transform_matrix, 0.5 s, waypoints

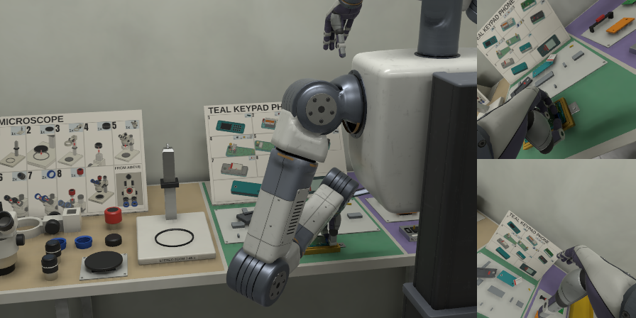R 543 29 1251, 0 0 -100, 100 0 0, 96, tips 15 -12 123, 21 106 124, 4 106 125, -13 107 122, -28 104 102. L 354 90 799, 2 -3 -100, -100 -5 -1, 3, tips 18 -33 106, 18 -59 108, 6 -44 68, -9 -41 60, -21 -40 55. Base. Camera -1024 553 1530, 93 -16 -33, -17 -99 -1
right matrix: -0.001 1.000 0.000 0.543 1.000 0.001 0.001 0.029 0.001 0.000 -1.000 1.251; gripper: 0.096; thumb: 0.015 -0.012 0.123; index: 0.021 0.106 0.124; middle: 0.004 0.106 0.125; ring: -0.013 0.107 0.122; little: -0.028 0.104 0.102
left matrix: 0.052 -0.999 0.016 0.354 -0.998 -0.052 -0.035 0.090 0.036 -0.014 -0.999 0.799; gripper: 0.003; thumb: 0.018 -0.033 0.106; index: 0.018 -0.059 0.108; middle: 0.006 -0.044 0.068; ring: -0.009 -0.041 0.060; little: -0.021 -0.040 0.055
base: 0.000 0.000 0.000

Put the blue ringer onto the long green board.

right matrix: -0.001 1.000 0.000 0.543 1.000 0.001 0.000 0.029 0.000 0.000 -1.000 1.251
left matrix: 0.051 -0.999 0.015 0.354 -0.998 -0.052 -0.034 0.090 0.035 -0.014 -0.999 0.804; gripper: 0.009; thumb: 0.018 -0.030 0.106; index: 0.018 -0.063 0.108; middle: 0.006 -0.044 0.069; ring: -0.010 -0.041 0.060; little: -0.021 -0.040 0.054
